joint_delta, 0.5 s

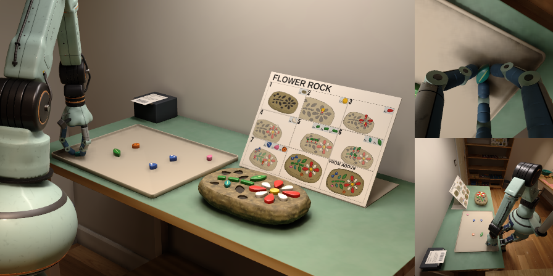R joints -36 30 120 -13 23 -37, 314 250 23, 0 0 -100, 10 100 0, 21, tips 0 -18 147, 17 10 147, -16 9 147. Torso joints 260. Base. Camera -817 -1281 753, 70 62 -35, 66 -75 0

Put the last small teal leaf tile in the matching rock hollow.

R500494501502505498482t500505499i493497497m506497498 B500500500
